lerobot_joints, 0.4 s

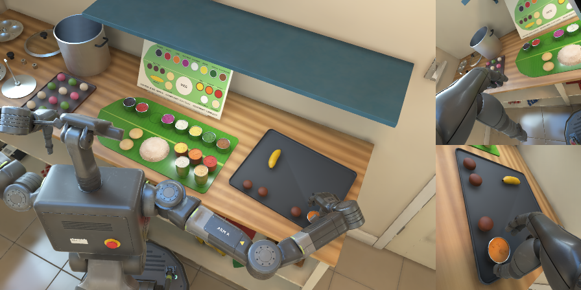R joints 105 124 -89 68 121 -83 -74, 134 -726 63, 1 0 -100, 96 28 1, 67, tips 15 6 124, 24 88 125, 6 88 125, -10 40 66, -21 39 59. L joints 153 49 -65 136 126 -107 94, 222 157 325, 0 0 -100, -100 0 0, 96, tips 15 12 123, 21 -106 124, 4 -106 125, -13 -107 122, -28 -104 102. Torso joints 185. Base. Camera -517 -369 1307, 60 1 -80, 5 -100 3
{"right_j1.pos": 104.5, "right_j2.pos": 124.2, "right_j3.pos": -89.3, "right_j4.pos": 67.6, "right_j5.pos": 121.2, "right_j6.pos": -82.8, "right_j7.pos": -74.3, "right_grip.pos": 70, "right_thumb_x.pos": 15.3, "right_thumb_y.pos": 5.7, "right_thumb_z.pos": 124.4, "right_index_x.pos": 23.8, "right_index_y.pos": 87.9, "right_index_z.pos": 125.4, "right_middle_x.pos": 6.4, "right_middle_y.pos": 88.3, "right_middle_z.pos": 125.4, "right_ring_x.pos": -9.8, "right_ring_y.pos": 40.0, "right_ring_z.pos": 65.9, "right_little_x.pos": -21.1, "right_little_y.pos": 39.2, "right_little_z.pos": 59.2, "left_j1.pos": 153.1, "left_j2.pos": 49.5, "left_j3.pos": -65.2, "left_j4.pos": 135.8, "left_j5.pos": 126.1, "left_j6.pos": -106.6, "left_j7.pos": 94.3, "left_grip.pos": 100, "left_thumb_x.pos": 15.1, "left_thumb_y.pos": 12.0, "left_thumb_z.pos": 123.1, "left_index_x.pos": 21.1, "left_index_y.pos": -105.7, "left_index_z.pos": 124.2, "left_middle_x.pos": 4.0, "left_middle_y.pos": -106.2, "left_middle_z.pos": 125.3, "left_ring_x.pos": -12.5, "left_ring_y.pos": -106.9, "left_ring_z.pos": 121.5, "left_little_x.pos": -28.1, "left_little_y.pos": -104.4, "left_little_z.pos": 102.2, "t1.pos": 185.1, "forward.pos": 0.0, "left.pos": 0.0, "turn_left.pos": 0.0}

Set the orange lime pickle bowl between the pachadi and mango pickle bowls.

{"right_j1.pos": 107.2, "right_j2.pos": 124.6, "right_j3.pos": -94.5, "right_j4.pos": 67.6, "right_j5.pos": 121.3, "right_j6.pos": -80.0, "right_j7.pos": -76.4, "right_grip.pos": 53, "right_thumb_x.pos": 15.3, "right_thumb_y.pos": 15.9, "right_thumb_z.pos": 124.4, "right_index_x.pos": 23.8, "right_index_y.pos": 77.7, "right_index_z.pos": 125.4, "right_middle_x.pos": 6.4, "right_middle_y.pos": 78.1, "right_middle_z.pos": 125.4, "right_ring_x.pos": -9.8, "right_ring_y.pos": 40.0, "right_ring_z.pos": 65.9, "right_little_x.pos": -21.7, "right_little_y.pos": 39.3, "right_little_z.pos": 58.7, "left_j1.pos": 153.1, "left_j2.pos": 49.5, "left_j3.pos": -65.2, "left_j4.pos": 135.8, "left_j5.pos": 126.1, "left_j6.pos": -106.6, "left_j7.pos": 94.3, "left_grip.pos": 100, "left_thumb_x.pos": 15.1, "left_thumb_y.pos": 12.0, "left_thumb_z.pos": 123.1, "left_index_x.pos": 21.1, "left_index_y.pos": -105.7, "left_index_z.pos": 124.2, "left_middle_x.pos": 4.0, "left_middle_y.pos": -106.2, "left_middle_z.pos": 125.3, "left_ring_x.pos": -12.5, "left_ring_y.pos": -106.9, "left_ring_z.pos": 121.5, "left_little_x.pos": -28.1, "left_little_y.pos": -104.4, "left_little_z.pos": 102.2, "t1.pos": 185.1, "forward.pos": -0.2, "left.pos": -0.2, "turn_left.pos": 0.0}
